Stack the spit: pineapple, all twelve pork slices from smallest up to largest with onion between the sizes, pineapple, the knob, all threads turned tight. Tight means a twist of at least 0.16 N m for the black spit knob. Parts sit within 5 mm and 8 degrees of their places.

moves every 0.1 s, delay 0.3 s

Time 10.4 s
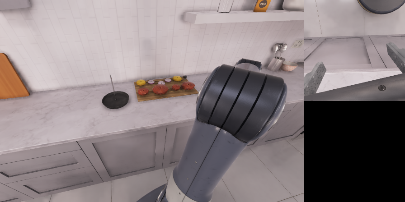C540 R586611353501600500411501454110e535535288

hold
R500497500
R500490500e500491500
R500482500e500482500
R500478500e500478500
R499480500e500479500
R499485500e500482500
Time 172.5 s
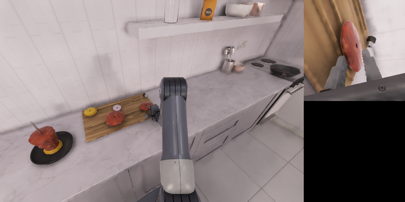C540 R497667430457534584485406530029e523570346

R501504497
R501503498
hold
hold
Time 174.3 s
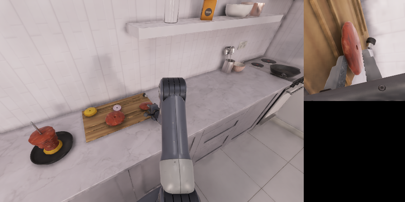C540 R496666432457534584484406530029e522571347

hold
R498499503
R496499507
R493499512
R491499517
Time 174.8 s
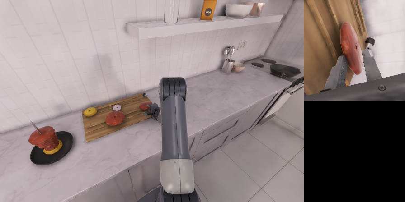C540 R495666432457534584484406530029e522570347

R489499520
R489498521
R490498521
R490499520500500500492
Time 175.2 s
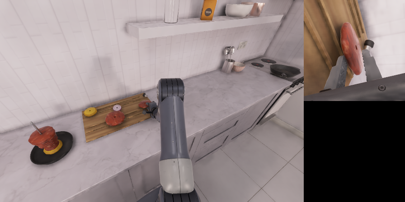C540 R493666438457534584484406530029e520573348

R492501515
R495502510
R497501506
R498498503
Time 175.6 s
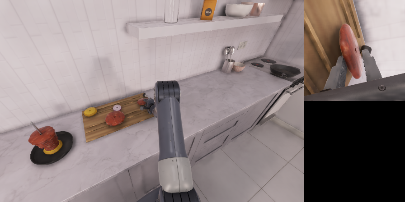C540 R488666447457534583484406530028e517577350

R499497501
hold
hold
R501499499500500501497
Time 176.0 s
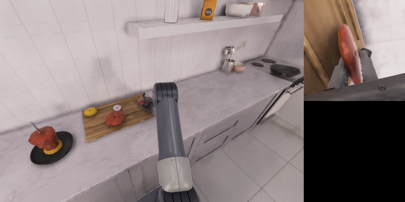C540 R486666451457534584484406530022e516579352

hold
R501498499501500500500
R501495499502500500500
R501492498503500502500
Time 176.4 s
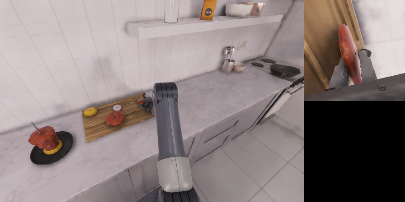C540 R486666451457534583485406531019e516579352

R502486496507500504500
R503482495511500505497
R503481494512500506505
R503485495511501505509
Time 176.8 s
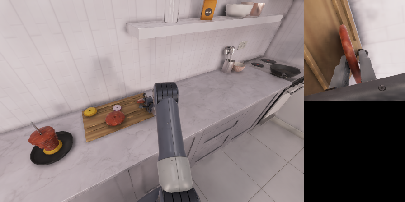C540 R486664450456530585486405527019e517579352

R502491497507501503500
hold
hold
hold
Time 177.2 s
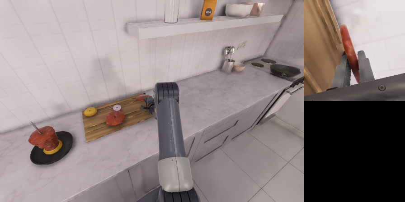C540 R487657449455513588494401512015e518579352

hold
R495487495
R488475490501501501500
R477468481502502501500
R467469473502502500500
R460471467502503500500
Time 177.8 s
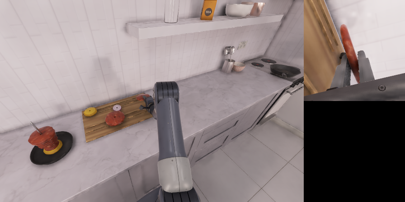C540 R485653447455512589495401510015e517578351

R457473464502503501500
R455476463503503501500
R455478463503504500500
R455480463503504500500
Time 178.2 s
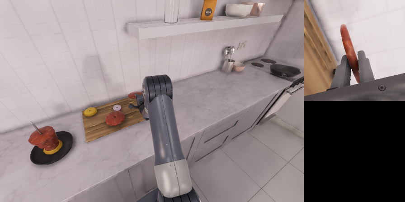C540 R470641435459509591496400508015e508566341

R455480463503504501500
R454481462503504501500
R454482462503504501500
R454484463503504501500
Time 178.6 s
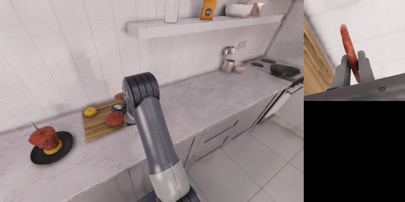C540 R450632419464505593497400505015e495558328

R454483463504504501500
R455484462503504501500
R454484462503504501500
R454485462503503501500
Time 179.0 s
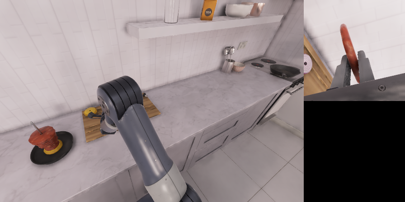C540 R430625402470501595499400501015e483555315

R453486462503503501500
R454487462503504501500
R454488462503504501500
R454489462503503501500
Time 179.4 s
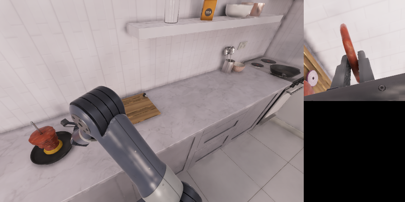C540 R409618385475497597500400497015e473556304

R454489462503503501500
R454490462503503501500
R453492461503503501500
R458495465503502501500
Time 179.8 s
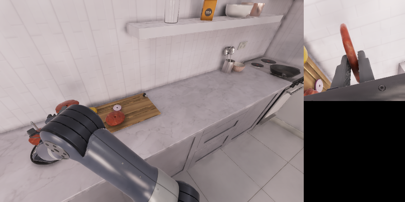C540 R388613368481493598501400493015e461561294

R464498469502502501500
R471501476
R480504483501500500500
R490503491501500500500
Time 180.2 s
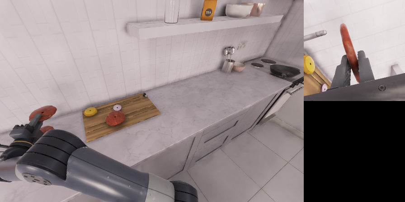C540 R369611352486489598502401489015e450573285

R498500497
hold
hold
hold
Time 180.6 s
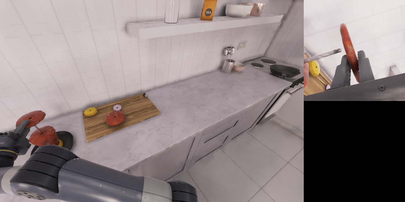C540 R361613346488488599501401488015e444582281

hold
hold
R503498501
hold
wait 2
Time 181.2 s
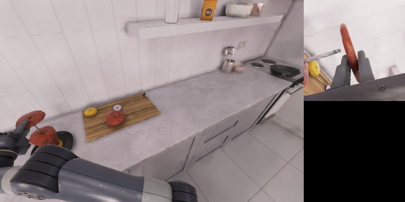C540 R361612346487488598502401488015e444582281

R496502499
R492505498
R494506498
R499504499
R501504499
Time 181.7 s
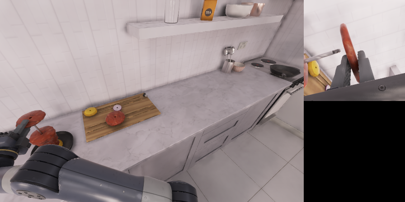C540 R360613346487488599502401488015e443583281

R502504500
R502503500
R502502500
hold
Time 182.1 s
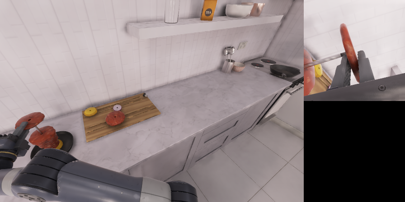C540 R358616346487488599502401488015e442586281

hold
hold
R501508500499500500500
R501518500497500500500
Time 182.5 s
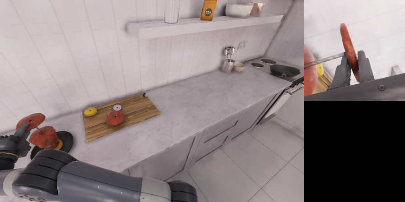C540 R359617346487488598502401488015e442587281

R501526500495500499500
R502529500492500499500
R502525500491500499500
R502520500492500499500
R502514500494500500500
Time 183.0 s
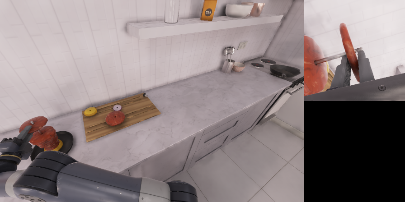C540 R358624346487493599501400493015e440589281

R501509500496500500506
R501502500498500500500
R502498500
hold
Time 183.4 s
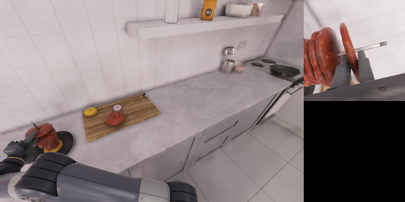C540 R359634346487505599500400505015e440591281

hold
hold
hold
hold
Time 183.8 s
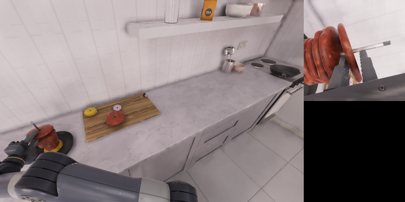C540 R358635346487507599499400507021e440590282

R502498493
R503498485
R504498475500500500500
R505498469
R505498472
R505499480500499499540
R512497485500494497540
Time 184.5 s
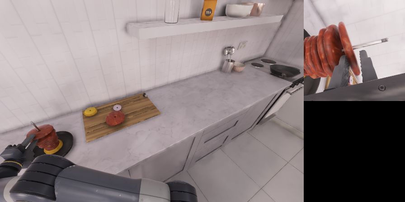C540 R359635340487507599499400507021e440589278

R523495490500488496540
R534497507498485498540
R542502525495485500538
R544505538491486503500
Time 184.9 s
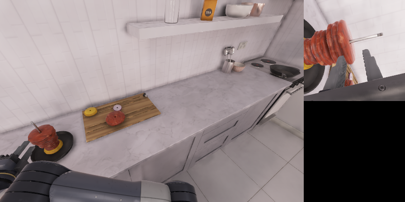C540 R362634330483507598497400506035e443584273

R542508542487487505500
R540509546483490508500
R537510547480493510500
R536510547478495511500
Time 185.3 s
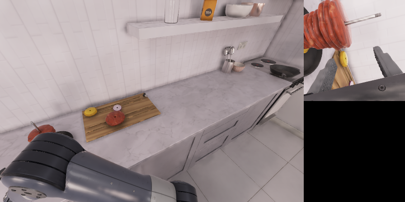C540 R378634339461513591495401512071e456564280

R535510548477498511500
R533510549476501510500
R531510549476503509500
R528509544476508511500
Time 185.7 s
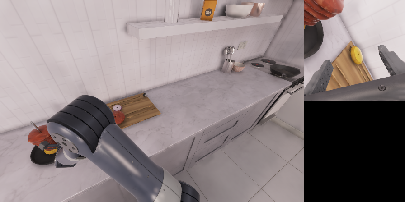C540 R394639359447531579505408539082e471553295

R525509540475513513500
R522508538475515514500
R522507538476515514500
R522508539476516514500
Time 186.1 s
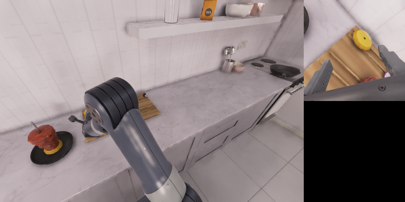C540 R407643380445549567520430568082e482551307

R521509539476517513500
R521510541477517514500
R521511543479516512500
R521512547482513507500
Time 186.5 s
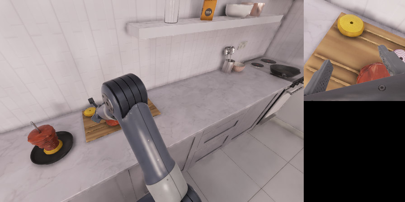C540 R416647397448562559549465580082e487553317

R521514549487509500500
R520516548492506495500
R516517541496503492500
R511517531498502491500
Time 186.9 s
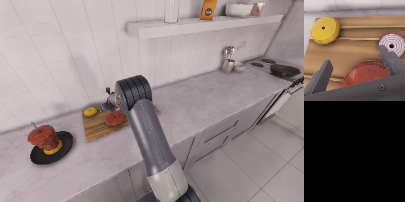C540 R424652417450572548569500572082e490562330

R506515520499501493500
R503508509
R502502502501500499500
hold
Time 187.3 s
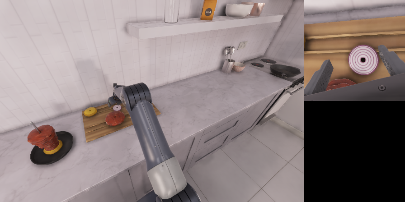C540 R431660435461581544574499567082e489576342

hold
hold
hold
R500499498
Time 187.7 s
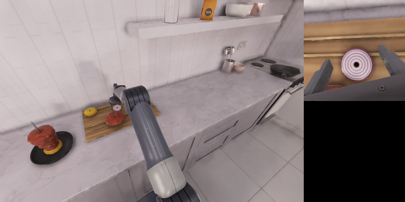C540 R432663438464582545574496567082e488579344

R499499498
hold
hold
hold
R502509498
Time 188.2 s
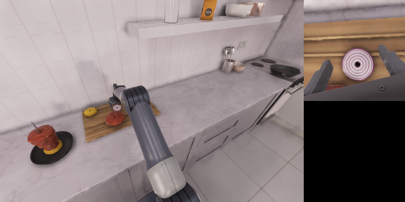C540 R431663438464582545574496567082e488579344

R502519497500500500497
R502520497
R501514498500500500497
R501507499
R501504499500500500497
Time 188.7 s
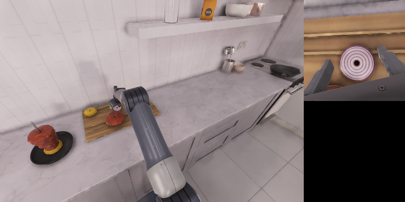C540 R432668437464582545574496567079e488581344

hold
hold
R501500500500500500497
hold
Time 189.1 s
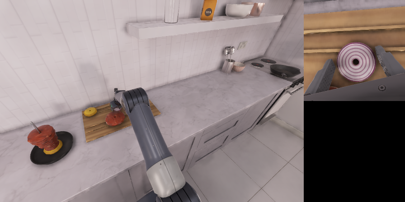C540 R432671437464582545574496567073e487583345

R501499499500500500497
hold
R500499499500500500497
hold
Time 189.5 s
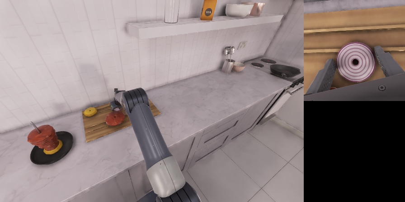C540 R432672437464582544574496567067e487583345

R501499499500500500497
R501496499
R501491500
R500484500
